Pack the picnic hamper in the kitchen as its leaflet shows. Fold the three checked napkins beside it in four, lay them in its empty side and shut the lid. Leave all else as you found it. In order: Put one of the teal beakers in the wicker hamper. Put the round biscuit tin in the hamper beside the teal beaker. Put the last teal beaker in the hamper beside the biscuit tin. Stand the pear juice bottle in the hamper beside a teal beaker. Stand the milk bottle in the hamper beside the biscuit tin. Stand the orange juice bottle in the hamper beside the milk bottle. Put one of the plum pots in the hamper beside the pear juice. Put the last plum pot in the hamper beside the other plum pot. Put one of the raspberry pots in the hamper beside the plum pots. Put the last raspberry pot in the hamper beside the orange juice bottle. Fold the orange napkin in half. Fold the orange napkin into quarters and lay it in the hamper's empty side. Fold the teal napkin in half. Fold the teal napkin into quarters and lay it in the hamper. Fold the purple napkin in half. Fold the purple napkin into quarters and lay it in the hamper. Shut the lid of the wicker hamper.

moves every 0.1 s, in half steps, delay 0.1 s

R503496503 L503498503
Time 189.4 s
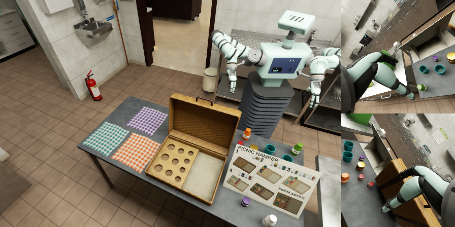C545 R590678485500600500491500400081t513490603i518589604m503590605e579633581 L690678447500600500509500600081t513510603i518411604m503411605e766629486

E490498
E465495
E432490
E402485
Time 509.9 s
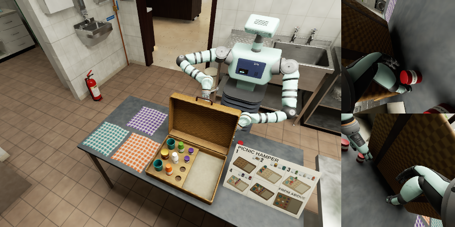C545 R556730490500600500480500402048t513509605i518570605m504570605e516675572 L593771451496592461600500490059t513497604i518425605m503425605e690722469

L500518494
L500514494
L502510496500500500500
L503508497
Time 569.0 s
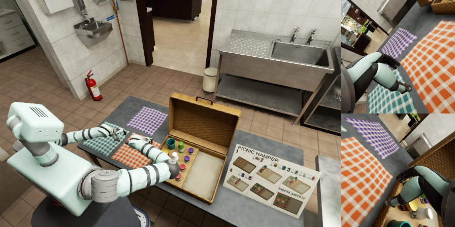C545 R450758430500600500545500589058t513504605i518575606m503575605e493701357 L401763456500600500455500411058t512496605i518425606m503425605e316726425

R500554503 L502540499
R498554501 L502538499
R499554498 L500538497
R499546498 L500532497
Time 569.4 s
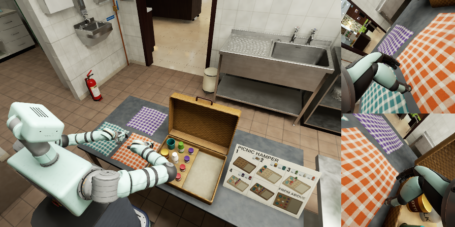C545 R450771431500600500545500589058t513504605i518575606m503575605e489707356 L401773456500600500455500411058t512496605i518425606m503425605e316728424

R499536498 L500526500
R499526498e493506503 L499518498
R499516498 L499510498
L499504498
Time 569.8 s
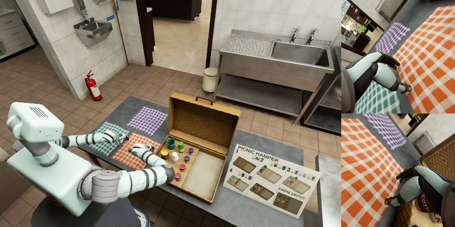C545 R450779431500600500545500589058t513504605i518575606m503575605e487711356 L401779456500600500455500411058t512496605i518425606m503425605e317729422

hold
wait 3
R502498499
hold
hold
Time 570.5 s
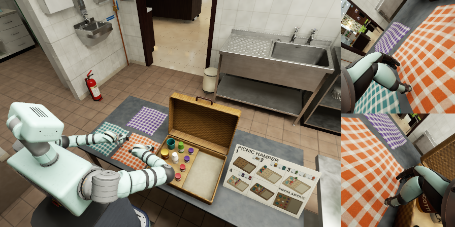C545 R450779431500600500545500589058t513504605i518575606m503575605e487711356 L401779456500600500455500411058t512496605i518425606m503425605e317729422

hold
R499500498 L499502498
R500502497 L500506497
R500506497 L500508497
R500508497 L500510497
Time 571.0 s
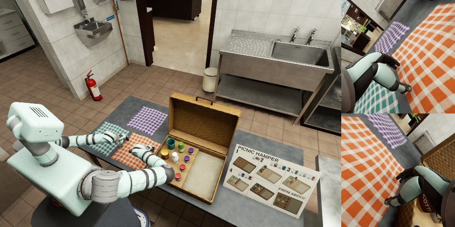C545 R450780431500600500545500589058t513504605i518575606m503575605e486712356 L401780456500600500455500411058t512496605i518425606m503425605e317730422

R500508497 L500512497
R500510497 L500512497e504498502
R499510498501500502500 L500510497e504498505
R499508498 L500508497
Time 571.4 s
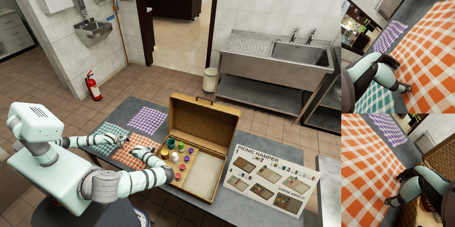C545 R451783430501600500545500589058t513504605i518575606m503575605e486713356 L402784456500600500455500411058t512496605i518425606m503425605e318730421

R499508498 L500504500
R499506498 L499502498499500498500
R499502498 Lt500497500i500501500m500501500
R499502498 Lt501492500i500505500m500503500
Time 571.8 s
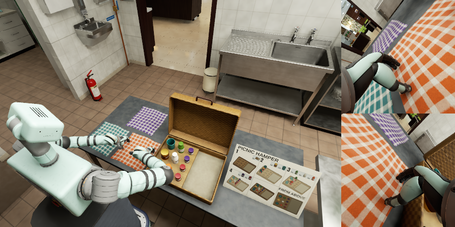C545 R451785430500600500545500589058t513504605i518575606m503575605e485714356 L402785456500600500455500411058t512496605i518425606m503426605e318730422

Lt501487500i500508500m500505500
Rm501500500 Lt501489500
Lt500493500m500504500
L500502500t500496499i500503499m500505500
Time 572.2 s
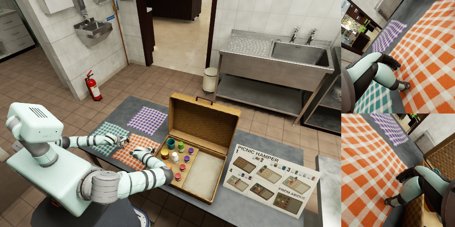C545 R451785430500600501545499589058t513504605i518575606m503575605e485714356 L402785456501600500455500411048t513490605i518430606m503429605e318730422

Rm500499501 Lt500498499m500505500
Li500502500
Ri500500499 Lm500503500
hold
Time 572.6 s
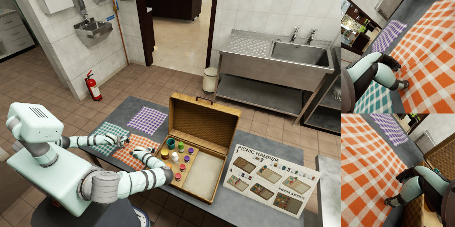C545 R451785431500600501545499589058t513504605i518575606m503575605e485714356 L402785456501600500455500411038t513485604i518434605m503434605e318730422

Li500501500
Lt500501500
Rt500501499i500497500m500498500 Lt500499500i500502500m500501500
Rt500504500i500494501m500495500 Lt500493500i500505500m500503500
Rt500505500i500493500 Lt501486498i500510499m500505500
Rt500506500i500494500m500495500 Lt501481496i500514498m500507499
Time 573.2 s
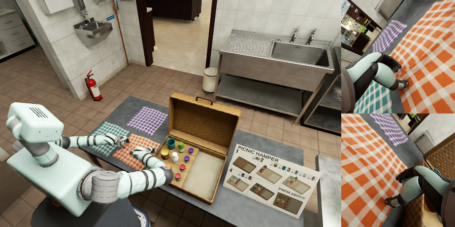C545 R451785431500600501545499589054t513505604i518571605m503573605e485714356 L402785456501600500455500411033t513482604i518436605m503437605e318730422

Ri500495500m500495500 Lt501483495i499513497m500508498
Rt500505500i500495500m500495500 Lt501488496i499510497m500508498
Rt500505500i500495500m500495500 Lt501492498i500507498m500507499
Rt500505500i500495500m500495500
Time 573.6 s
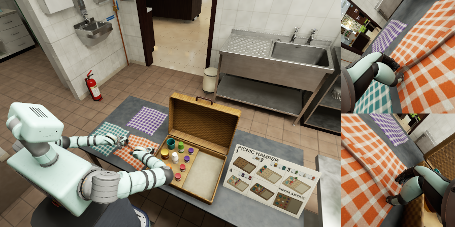C545 R451785431500600501545499589045t513509604i518566605m503568605e485714356 L402785456501600500455500411004t514465600i517450603m503446603e318730422

Rt500505500i500495500m500496500 Lt500495499i500505499m500504500
Rt500505500i500495500m500496500 Lt500495498i500506499m501503500
Ri500495500m500496500 Lt500494498m501503500
Rt500505500i500495500m500496500 Lt500493498i500507498m500503500
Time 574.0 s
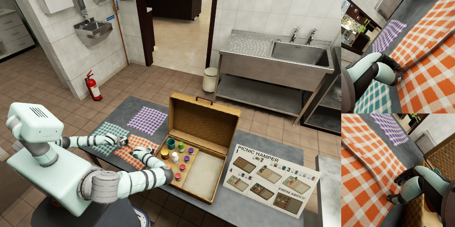C545 R451785431500600501545500589035t513513604i518560605m503562605e485714356 L402785456501600500455500411000t514463600i518451603m504451603e318730422

Ri500495500m500496500 Li499508498m500503500
Rt500505500i500495500m500496500 Lt500492497m500503499
Ri500495500m500496500 Lt500491497i499509497m500504499
Rt500505500i500495500m500496500
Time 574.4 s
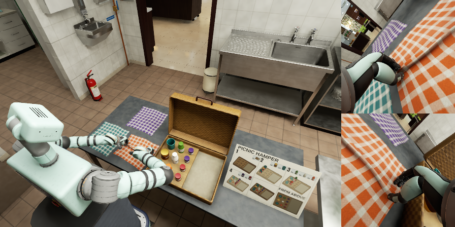C545 R451785431500600500545500589026t513517604i518554605m504557605e485714356 L402785456501600500455500411000t514463601i517452604m504453603e318730422

Rt500505500i500495500m500496500 Lt501490496i500510496
Rt500505500i500495500m500496500 Lm500504499
Rt500505500i500495500m500496500 Lt501490496
Rt500505500i500495500m500496500
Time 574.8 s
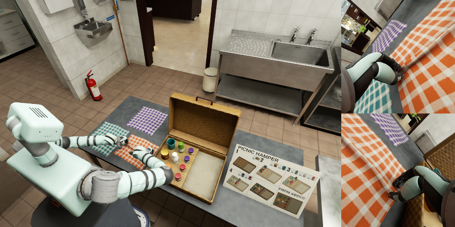C545 R451785430500600500545500589017t512521604i518549605m504553605e485714356 L402785456501600500455500411000t514463601i518452604m503454604e318730422

Rt500505500i500495500m500496500 Lt500489496
Rt500505500i500494500m500496501 Li499511496
Rt500505500i500494499m500496500
Rt500506500i500494498m500495500 Lm500504498
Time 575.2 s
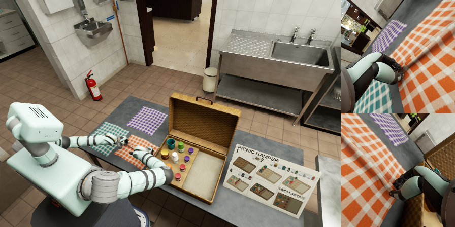C545 R451785431500600500545500589007t512526605i518543606m504548605e485714356 L402785456501600500455500411000t514462602i518451604m503455604e318730422

Rt500506500m500495500 Li499512496
Rt500502500m500495500 Lt501489495
Rm500495500
Rm500494499 Lt501488494i499512495
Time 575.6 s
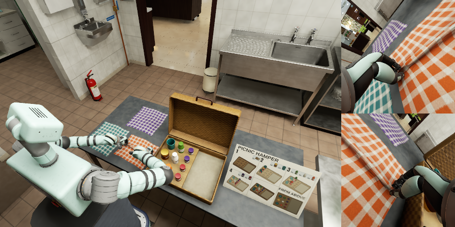C545 R451784430500600500545500589002t512527605i518540605m504543606e485714356 L402785456501600500455500411000t514463602i518452605m503455603e318730422

Rt501511497i499498499m500498498 Lm501504499
R500504497t502519494i498494497m500497497
Rt503526490i498489495m501495496
hold
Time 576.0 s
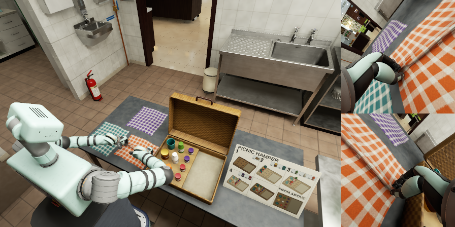C545 R451785430500600500545500589000t512529605i518540605m503541605e485714356 L402785456501600500455500411000t514463602i517452605m504456604e318730422

Lt501487495
hold
hold
R500498497i499488494 L499496498i499513495m500504498
R500492497 L499490498
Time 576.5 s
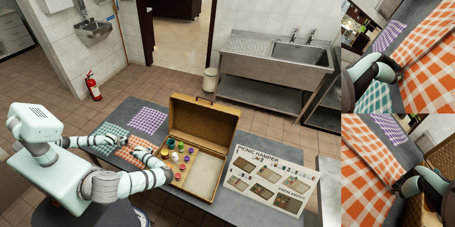C545 R451785430500600501545500589000t511530605i517540605m505541604e485714356 L402785456501600500454500411000t514463602i517452605m504456604e318730422

R500486500497502500500 L497482500t501487494
R500478500 L497478500501498502500
R500476497 L500476500
R500476497 L500474500
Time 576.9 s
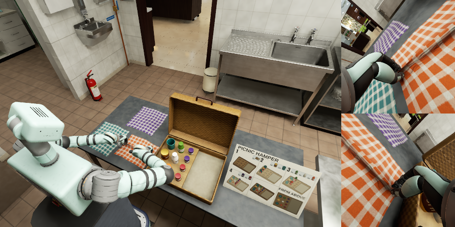C545 R451781431500600499546501589000t511531604i517540605m505541604e486713356 L402782456500600500455500411000t514463602i517452605m503456604e318730422

R501476502 L500476500
R501478502 L500476503
R502480503 L500480503
R501482502e505486506 L501482502
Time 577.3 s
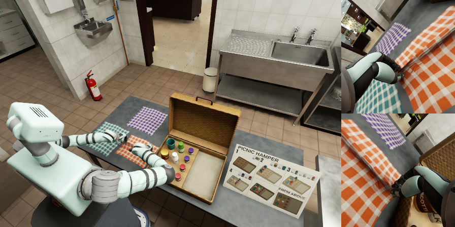C545 R451777431500600499546501589000t511531604i517540605m505541604e487711356 L402777456500600500455500411000t514463602i516452605m503456604e318729423

R500486500 L501486502
R500490500 L500490500
hold
hold
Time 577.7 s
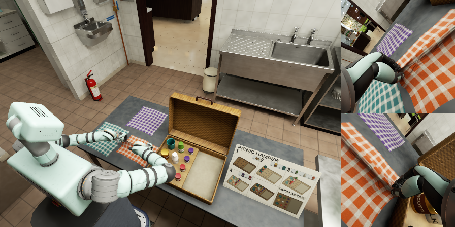C545 R451775432500600499546501589000t511531604i517540605m505541604e488709357 L402775457500600500455500411000t514463602i516452605m503456604e318728423

hold
R499496498 L497496500
R500490500 L498490501
R501482502 L500482503
R502476503 L502476506
R505470506502498499500 L503470507500502500500
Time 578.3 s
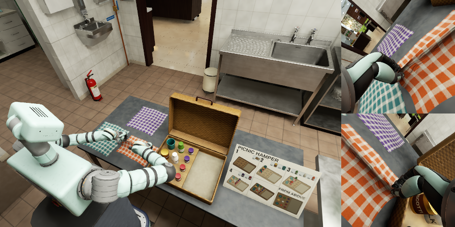C545 R451773432500600499546501589000t511531604i517540605m505541604e488708357 L402773457500600500455500411000t514463602i516452605m503456604e318728424

R505468506 L503468507e503488516
R503468507 L503468507e505488516
R505468509 L502468509e506490513
R505466509 L503468510
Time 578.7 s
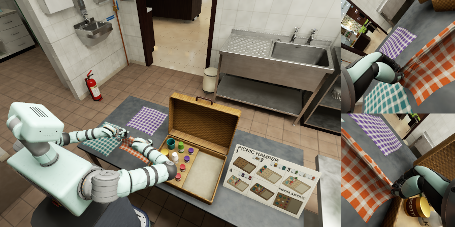C545 R452768434500600500545500589000t511531604i517540605m505541604e490705358 L403767459500600500454500411000t514463602i516451605m503456604e319726426

R505468509 L506468511
R507470512 L507470512
R507472515 L507472515
R507472515 L507472515
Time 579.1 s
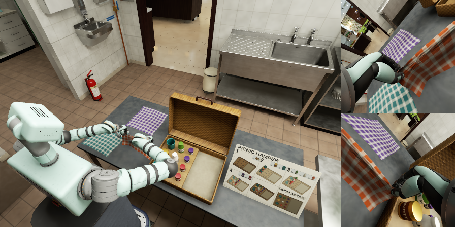C545 R454760437500600500545500589000t511531604i517540605m505541604e491702359 L405760462500600500454500411000t514463602i516452605m503456604e321724429

R508472517 L507472515
R507472515 L507472515
R507476512e503480510 L506476513
R506478511 L504480512
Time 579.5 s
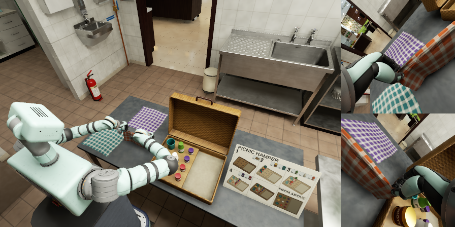C545 R456755441500600500545500589000t511531604i517540605m505541604e491699362 L407755466500600500454500411000t514463602i516452605m503456604e323722431

R503484507 L503484507
R501488504 L501488504
hold
hold
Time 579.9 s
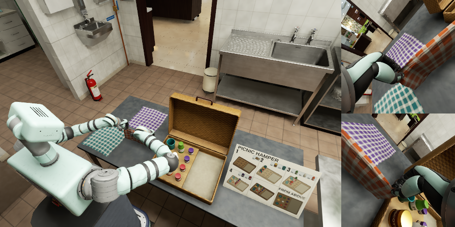C545 R457752443500600500545500589000t511531604i517540605m505541604e492696363 L408752468500600500454500411000t514463602i516452605m503456604e325720433

hold
hold
hold
hold
